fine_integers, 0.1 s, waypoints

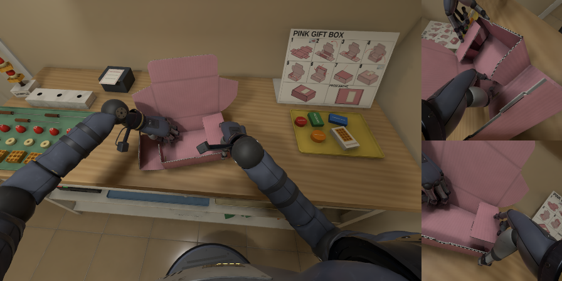R 486 -104 76, 25 10 -96, 96 -12 24, 71, tips 15 -9 123, 19 112 122, 6 43 74, -12 78 122, -21 39 60. L 562 114 20, 23 4 -97, 2 100 5, 6, tips 20 -61 115, 20 -73 125, 4 -90 125, -12 -91 121, -27 -92 108. Base. Head -8 54. Camera 116 -10 602, 58 -8 -81, -14 -99 0
48584,-10440,7610,22443,20238,3927,7122,1472,-862,12345,1885,11172,12160,621,4348,7404,-1233,7849,12200,-2137,3901,6005,56237,11449,2000,343,29122,704,567,1985,-6081,11451,1983,-7304,12500,414,-8991,12532,-1234,-9083,12137,-2736,-9193,10822,0,0,0,-1400,9439

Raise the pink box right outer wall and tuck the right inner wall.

48872,-10494,6114,22256,21019,2116,6863,1554,-746,12435,2029,10848,12302,637,4367,7437,-1196,7877,12151,-2132,3898,6007,55799,11609,249,583,29313,1247,0,1948,-7792,10103,2189,-5463,12123,413,-9007,12532,-1240,-9133,12148,-2769,-9117,10894,3,-1,2,-1407,9435
